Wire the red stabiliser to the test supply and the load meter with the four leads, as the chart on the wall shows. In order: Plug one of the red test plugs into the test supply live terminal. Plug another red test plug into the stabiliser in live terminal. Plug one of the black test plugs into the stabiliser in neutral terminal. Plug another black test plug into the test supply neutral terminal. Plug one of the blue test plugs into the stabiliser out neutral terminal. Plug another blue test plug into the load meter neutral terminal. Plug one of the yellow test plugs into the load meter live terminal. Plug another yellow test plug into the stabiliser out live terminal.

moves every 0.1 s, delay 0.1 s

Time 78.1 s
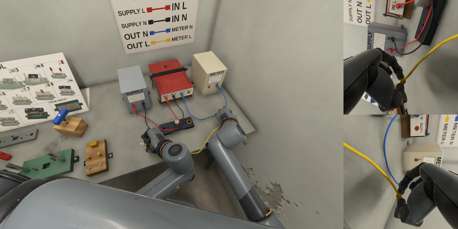C555 R566643344562570535451500587000t516533607i525555609m506545564r486543556e575621224 L474642314435576505509515402000t517466608i525444609m506455563r486457557e438623233 E512555

R494484519491483503500t504519489i499483487 L521484528501518497500t503487493i499513491
R493485519491483503500t505521488i499481485 L521484528501518497500t504485492i499515490
R493485520491483502500 L521484529502518497500t504483490i499517488e492501528
R494487520492484502500t505523487i498479485 L521486529501518498500t505481489i499518486e488500536
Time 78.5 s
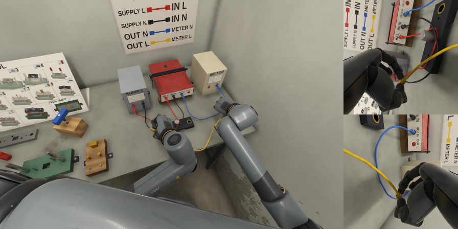C555 R563638351552576540432508573000t516534607i525555609m506545564r486543556e583618233 L482636325440578520487516402000t516466608i525444609m506455563r486457557e438623239 E512555

R494489520494484502500 L520489529500517499500t505479487i499520484e492499533
R494493518498483502500 L520494528498517502500e499498527
R495496517501482501500 L521497527498517504500e502498526
R495499517504482501500 L522499527498517505500
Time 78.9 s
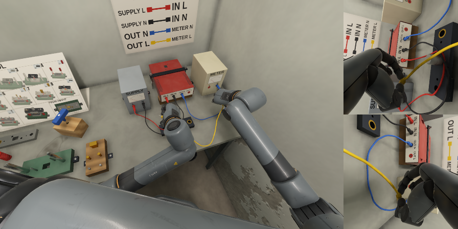C555 R560634359540579546416511553000t516534608i525555610m506545564r486543556e591611244 L491632338446577534463514408000t516466608i525444609m506455563r486457557e436623253 E512555

R494501518505482500500 L521501528497516506500
R494502518506482500500 L520502529496516506500
R495503518507482501500 L521503529496517506500
R496502518507482501500 L521503528497517506500
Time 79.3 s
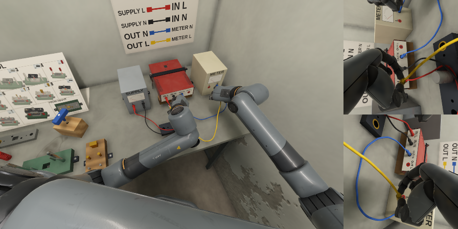C555 R557635369523574563404507527000t516534608i525555610m506545564r486543556e597605251 L502633352449574543438504421000t516465608i525444609m506455563r486457557e439621268 E512555

R495502518507482500500i499479482 L521502527497517507500
R495502518506482500500 L520502528497516507500
R496503518506483500500 L520502528497516506500
R496502517506484500500 L518502525497515505500
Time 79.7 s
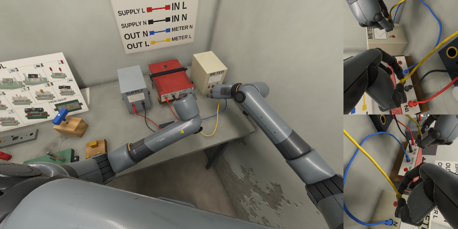C555 R554636377505567574400506502000t516534608i525555610m506545564r486543556e599599258 L511633365453571552422493438000t516465608i525444609m506455563r486457557e442617279 E512555

R496502514505486500500 L515502521497513505500
R496501510503490500500 L510502515498509503500
R497500506502494500500t506519490i499482486m500500499 L506501509499506502500
R498500503501497500500t505514492i499485489m500501498r500501499 L503500504t506480489i499519486
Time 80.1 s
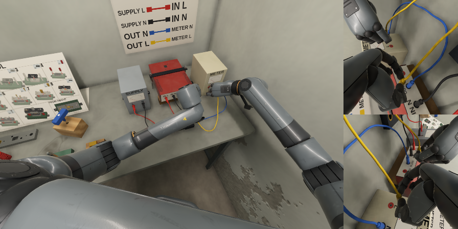C555 R552636382493563577401506486000t516534608i525555610m506545563r486543556e597596264 L516634372457571556414486451000t516465608i525444609m506455563r486457557e444613286 E512555

Rt504511495i499489492 Lt505484491i499515489r500500499
Rm500501500 Lt504489494i499512492m500500499
Rm500500501 Lt503490495i499510493
Lt503490495
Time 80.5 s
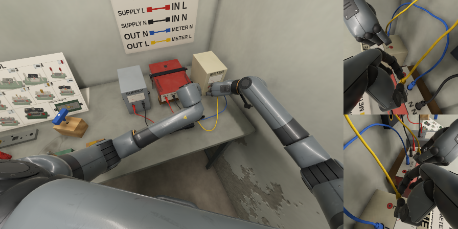C555 R552636382492563577401506485000t517534608i525555610m506546562r486544555e597596265 L516634372457571556414486451000t517466608i525444609m506455562r486457556e444613287 E512555

Lm500500501
hold
R501504501501499499500
R502509502503499498500r500499501
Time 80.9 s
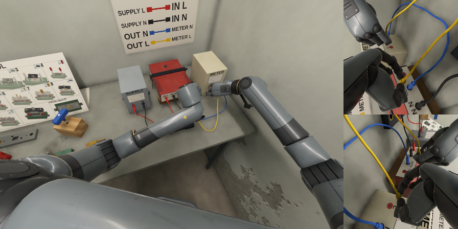C555 R552637382492563578401507485000t517534608i525555610m506546563r486544555e597596265 L516634372457571556414486451000t517466608i525444609m506455563r486457556e444613287 E512555

R502514505504499498500
R502517507504499498500
R501513509503499499500
R499508509502499499500
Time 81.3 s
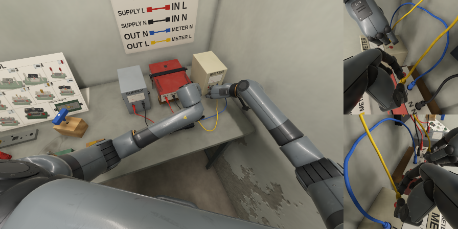C555 R553643385492558581402510484000t517534608i525555610m506546563r486543556e593597266 L516634372457571556414486451000t517466608i525444609m506454563r486457556e444613286 E512555

R498504509
R497502508
R496500509
R497500508
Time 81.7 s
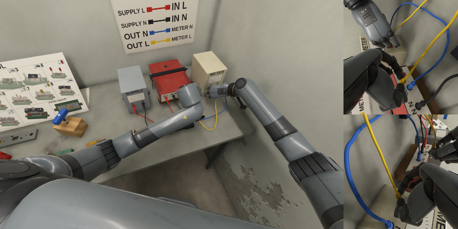C555 R552644389492558581402511483000t517533608i525555609m506546563r486543556e590597270 L516634372457571556414486451000t517466608i525444609m506454563r486457556e444613287 E512555

R498499507t503513493i499488492
R498499506t503515492i499486491m500499501
Rt504517491i499485490
Rt504519489i499483488
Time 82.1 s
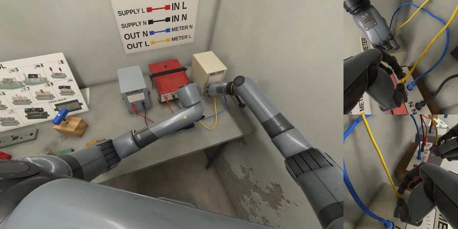C555 R551644391492558581402511483000t517533608i525555609m506545563r486543556e589596272 L516634372457571556414486451000t517466608i525444609m506454563r486457556e444613287 E512555

Rt505521487i499481486
Rt505523486i499479485
hold
R499499503501501498500
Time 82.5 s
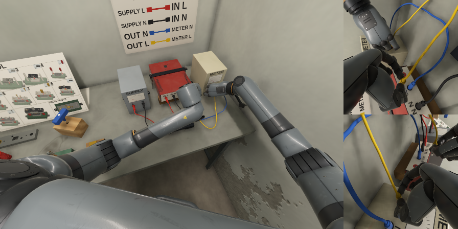C555 R551644391492558581402511483000t517533608i525555609m506545564r486543556e589596272 L516634372457571556414486451000t517466608i525444609m506454563r486457556e444613287 E512555

R498499504502501497500
R498499505502500495500
R497499506502500494500
R497499507502500494500
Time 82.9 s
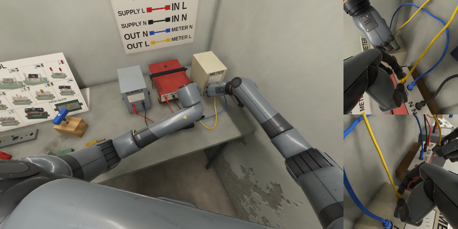C555 R551644391497557582403517484000t517533608i525555609m506545564r486543556e589596272 L516634372457570556414486451000t517466608i525444609m506454563r486457556e444613287 E512555

R496499508503500494500
R496498509503500494500
R496498509503500495500 L499501502
R496499509502500495500
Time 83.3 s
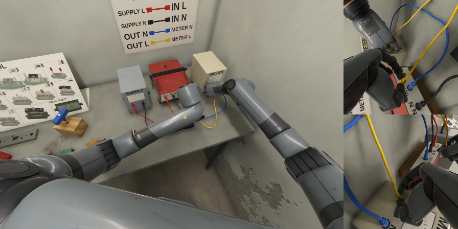C555 R550644393501554584405526485000t517533608i525555609m506545564r486543556e589596273 L516634372457570556414486451000t517466608i525444609m506454563r486457556e444613287 E512555

R496498508502500494500
R496498509502500495500
R496498509502500496500
R496498509502500498500
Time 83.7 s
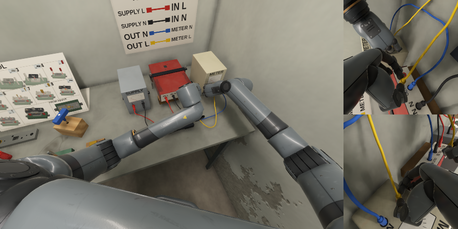C555 R550644393505553585407533485000t518533608i525555609m506545564r486543556e588595273 L516634373457570556414486451000t517466608i525444609m506454563r486457556e444613288 E512555

hold
hold
R498498506
R498498503
R499498500
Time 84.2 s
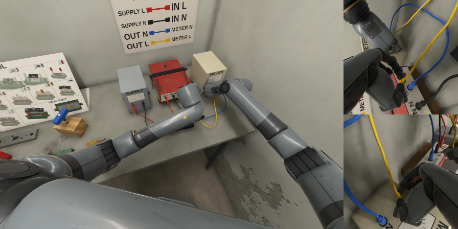C555 R550644393506552585407534485000t518533608i525555609m506545564r486543556e589596272 L516634372457570556414486451000t517466608i525444609m506454563r486457556e444613287 E512555

R500498497
R501499496 L500500500
hold
R501499497 L501499498
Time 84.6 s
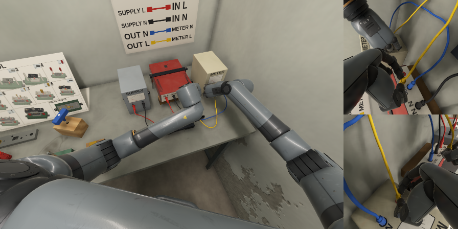C555 R551644391505552585407534485000t517533609i525555610m506545564r486543556e590596270 L516634372457571556414486451000t517466608i525444609m506454563r486457556e444613286 E512555

Rt504523486i498479483
L501499499
hold
hold
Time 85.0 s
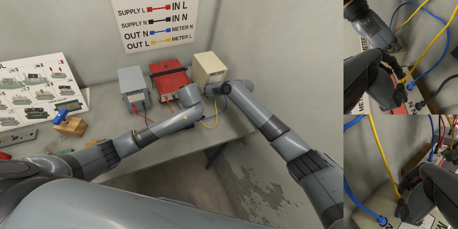C555 R551644391505552585407534485000t516534609i525555610m506545564r486543556e590596270 L516634372457571556414486451000t517466608i525444609m506454563r486457556e445613286 E512555

hold
R500499499t505518490i499483487
R500499500t501506497i499494496
R499499500t500499500i500501500 L499500499
Rt500498500 L499500500
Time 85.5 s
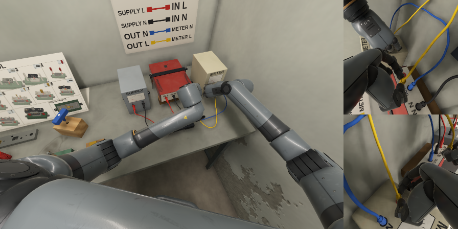C555 R551644392505552585407534485000t516534609i525555610m506545564r486543556e590596271 L516634372457571556414486451000t517466608i525444609m506454563r486457556e445613286 E512555

Rt500497500i500502500
R499500500t500497500i500503500 L499500500
R500499498t501495500i501507500m500500502r500499502
R500497494t501499499i500503499m500499506r500499505
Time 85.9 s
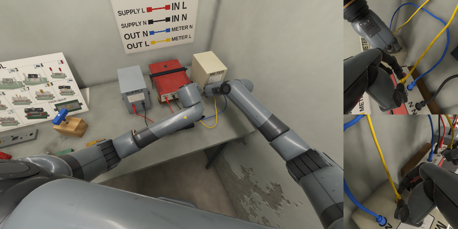C555 R550643392505552585407534486004t516531608i525558610m506545564r486543556e590596270 L516634372457571556414486451000t517466608i525444609m506454563r486457556e444613286 E512555

R502495488t501496500i501506499m500500506r500498506
R504493484t500499499i500503499m500500506r500498506
R508489479t501494500i501507500m500500505r500499505
R513485476t500498500i500503500m500500504
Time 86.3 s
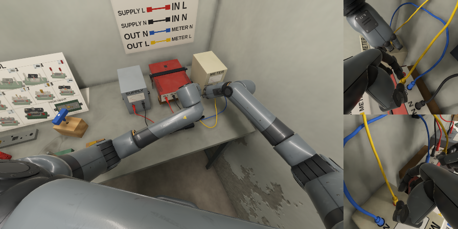C555 R552641386506552585407534486010t517527608i525564609m506544571r487540564e595597264 L516634372457571556414486451000t517466608i525444609m506454563r486457556e444613286 E512555

R519481475t501493500i501507499r500500502
R523479475t500490501i501510500
R523480478t500492501m500500501r500500501
R522482481t500496500 L501499500
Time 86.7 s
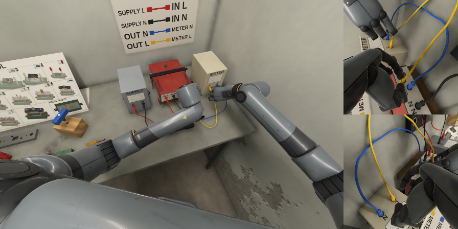C555 R560633375506552586407534486024t517518608i526574609m506544574r487540566e605595254 L516634372457571556414486451000t517466608i525444609m506454563r486457556e444613286 E512555

R515487487t500499499i500501500 L500500500
R509492492
R504496497
hold
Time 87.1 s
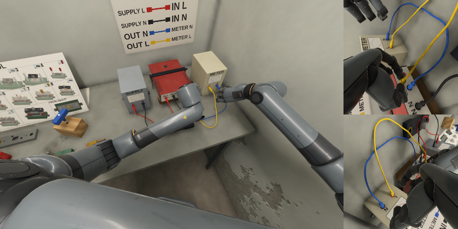C555 R565628371505552585407534486028t517516608i527576609m506544575r487540567e609593250 L516634372457571556414486451000t517466608i525444609m506454563r486457556e444613286 E512555

R500500500
hold
hold
L502499501
L505500502
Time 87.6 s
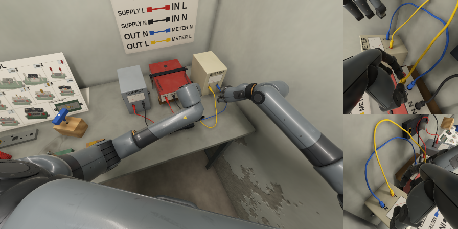C555 R566628370505552585407534486028t517516608i527576609m506544575r487540567e609593250 L516634372457571556414486451000t517466608i525444609m506454563r486457556e444613286 E512555

L509500503
R501500500 L513500503e508495508
L516500504e507491513
L518499505e507488516
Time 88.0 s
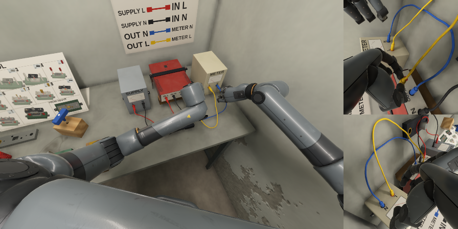C555 R566628370506552585407534486028t517516608i527576609m506544575r487540567e609593250 L521634374457571556414486451000t517466608i525444609m506454563r486457556e448611290 E512555

L516500505e507489515
L513500505e506491512
L510500503e504492510
L506500502e501493507
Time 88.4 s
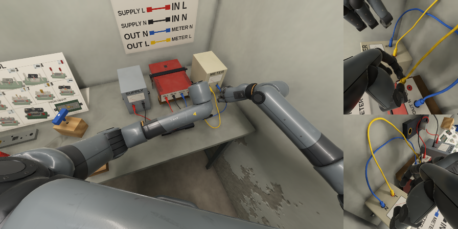C555 R566628370506552585407534486028t517516608i527576609m506544575r487540567e609593249 L527634376457570556414486451000t517466608i525444609m506454563r486457556e451606296 E512555

R499500500 Le499497504
hold
hold
L500499500
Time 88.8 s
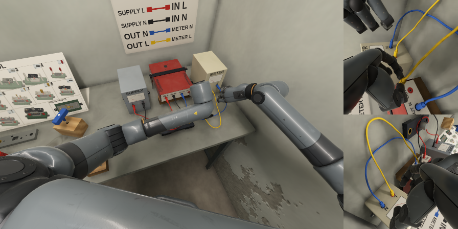C555 R566628370505552585407534486028t517516608i527576609m506544575r487540567e609593250 L528634376457571556414486451000t517466608i525444609m506454563r486457556e450606297 E512555

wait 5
R501500499 L500504500499501500500
L498509501
R500500500 L495516503499501500500
L494520504499501499500
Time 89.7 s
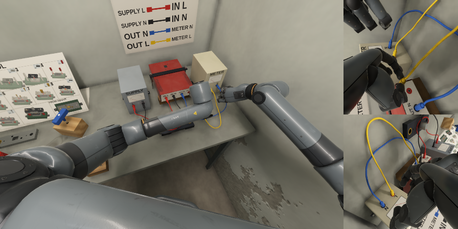C555 R566628370506552585407534486028t517516608i527576609m506544575r487540567e609593249 L528636376457571556413486452000t517466608i525444609m506454563r486457556e450606296 E512555

R499500501 L493517506
L494511508500501500500
L495506509500501500500
L497502509
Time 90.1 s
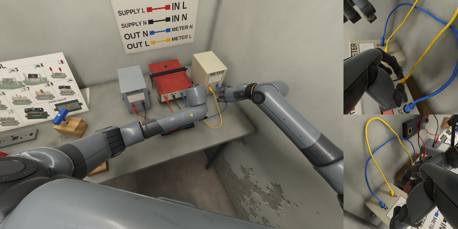C555 R566628370506552585407534486028t517516608i527576609m506544575r487540567e609593250 L525643379458572556413486453000t517466608i525444609m506454563r486457556e448606296 E512555

L498501509
L498500508
L496500508t502489494r500500501
L496500507t502486493i499512493
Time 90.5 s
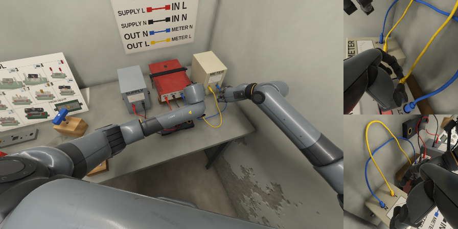C555 R566628370505552585407534486028t517516608i527576609m506544575r487540567e609593250 L524643382459572556412486454000t518466608i525444608m506454563r486457556e448605297 E512555

Lt502484491i499514491
Lt503482490i499516490
Lt503480489i498518488
Lt504478487i499519486
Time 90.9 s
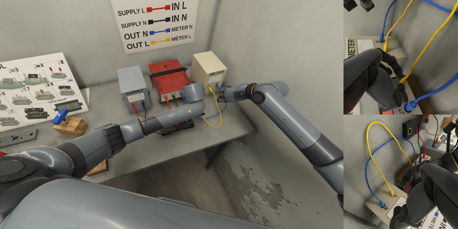C555 R566628370505552585407534486028t517516608i527576609m506544575r487540567e609593250 L524643383459572556412486454000t518466608i525444609m506454563r486457557e449605297 E512555

hold
L497501504500500501500
L496501504499500503500
L496501505498499505500
L496501506498499506500
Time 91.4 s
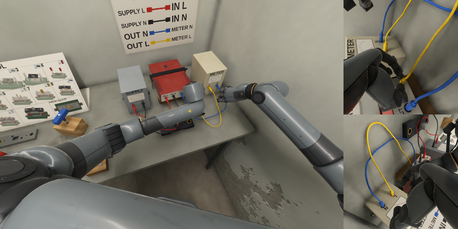C555 R566628370505552585407534486028t517516608i527576609m506544575r487540567e609593250 L523643383458572556413484454000t518466608i525444609m506454563r486457557e449605298 E512555

L495501507498500506500
L495501508498500507500
L495501509498499507500
L494502509498499507500
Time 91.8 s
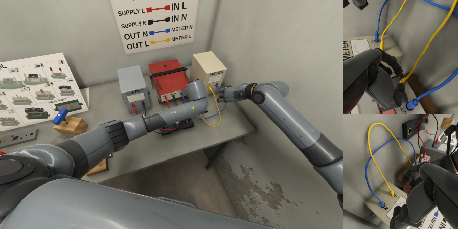C555 R566628371505552586407534486028t517516608i527576609m506544575r487540567e609593250 L523643384451569553415474455000t518466608i525445608m506454563r486457557e453602301 E512555

L494502509498500507500
L493502510499500506500
L493502510499499505500t503477486i498518488
L493502508499499504500
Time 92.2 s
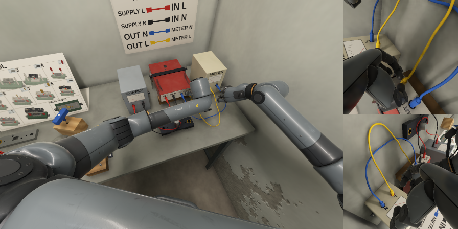C555 R566628371505552586407534486028t517516608i527576609m506544575r487540567e609593250 L522643385445566552417466456000t518467608i525445608m506454563r486457557e456600302 E512555

hold
L493502507
L493502507500500501500
hold
hold
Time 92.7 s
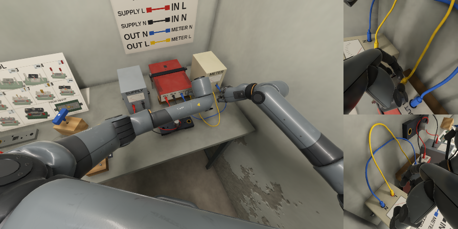C555 R566628371505552586407534486028t517516608i527576609m506544575r487540567e609593250 L523643385444565551418463456000t518466608i525445608m506454563r486457557e457600303 E512555

L494502504
L495502501
L496502498
L497502495
hold
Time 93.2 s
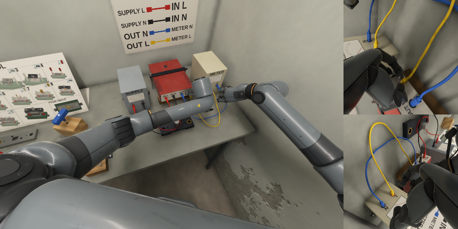C555 R566628370505552585407533486028t517516608i527576609m506544575r487540567e609593249 L523643384443564551418464455000t517465608i525444609m506454563r486457557e456600301 E512555

R500499499 L498502496
R500499498 L499502496
hold
hold
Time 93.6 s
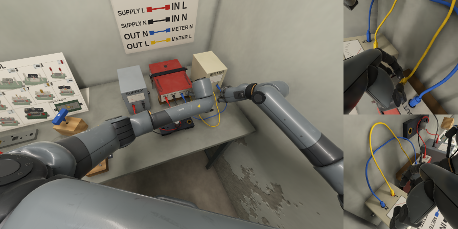C555 R566628370505552585407534486028t517516608i527576609m506544575r487540567e609593249 L523643383443564551418463455000t516465608i525444609m506454563r486457557e457600301 E512555

hold
L498502498t503488494i499511494
L498501499t501500500i500501500
L497501500t500501500i500499500
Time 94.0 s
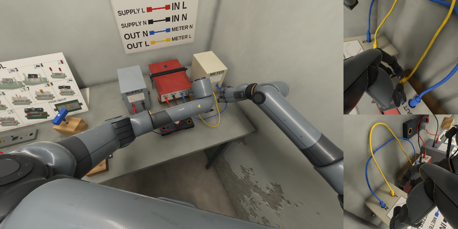C555 R566628370505552585407534486028t517516608i527576609m506544575r487540567e609593249 L523643384443564551418463455000t516465608i525444610m506454563r486457557e457600301 E512555

Lt500502500i500498500
Lt500503500i500497500
R499500501 Lt500504500i500497500
L500499498t501506500i501494500m500501504r500502504
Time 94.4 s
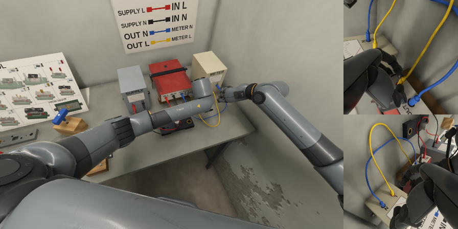C555 R566628370506552585407534486028t517516608i527576609m506544575r487540567e609593249 L522644384443564551418463455004t516468608i525440610m506454563r486457557e457600301 E512555

R500500500 L503497495t501501499i500497499m500501505r500501505
L507494491t501504499i501495499m500500506r500501505
L508491487t500502500i500498500m500500506r500501505e499497503
L506485483499499499500t501507500i501493500m500500505r500501504e494498503
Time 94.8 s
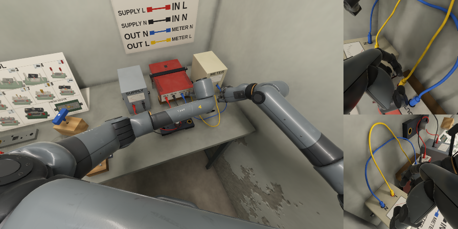C555 R566628370505552585407534486028t517516608i527576609m506544575r487540567e609593250 L525641380443564551418463456010t517472607i526435609m506455570r487459563e456600302 E512555

L502479480498499497500t500503500i500497500m500501504r500501503e492501500
L496474478497499496500t501507500i501493500m500501503r500501502
L491470478497498495500t500509500i501492500
L490470479497498495500m500500501r500500501
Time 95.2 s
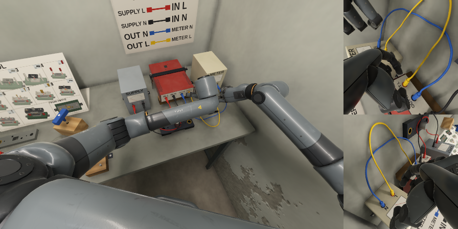C555 R566628370505552585407534486028t517516608i527576609m506544575r487540567e609593250 L524631371446569548417467455022t517480607i526427609m506457575r487460566e451602301 E512555

L490474482497498496500t500504500
L493481488497498497500
L495488493
hold
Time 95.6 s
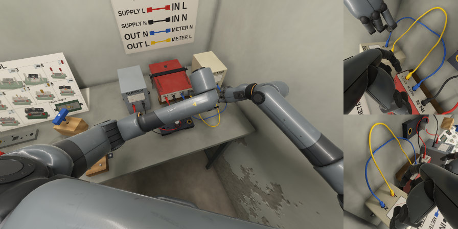C555 R566628370505552585407534486028t517516608i527576609m506544575r487540567e609593250 L521623365449574545416469455028t517484607i527423609m506456575r487460567e448603299 E512555

L499498499
R499500500
hold
hold
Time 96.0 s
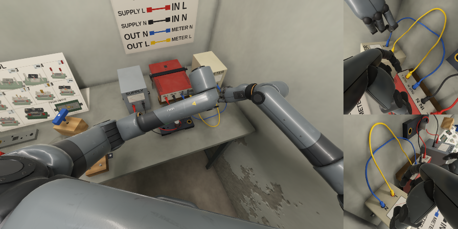C555 R566628370505552585407534486028t517516608i527576609m506544575r487540567e609593250 L520622365449574544416469455028t517484607i527423609m506456575r487460567e448603299 E512555

hold
hold
hold
hold
L499500500
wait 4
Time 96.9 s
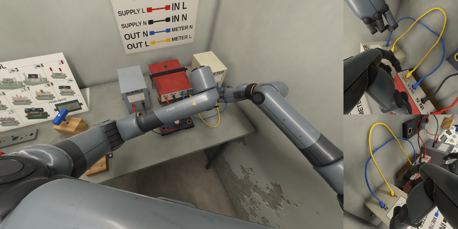C555 R566628370505552585407534486028t517516608i527576609m506544575r487540567e609593250 L520622365449574544416469455028t517484607i527423609m506456575r487460567e448603299 E512555

hold
hold
hold
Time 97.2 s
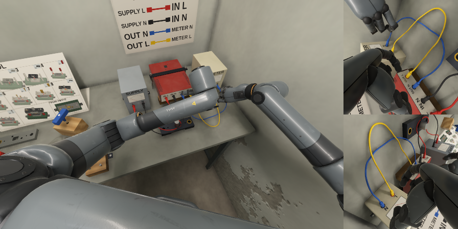C555 R566628370505552585407534486028t517516608i527576609m506544575r487540567e609593250 L520622365449574544416469455028t517484607i527423609m506456575r487460567e448603299 E512555

hold
R501499500 L501500500
hold
hold
hold
hold
hold
hold
hold
R499500500 L499500500
done
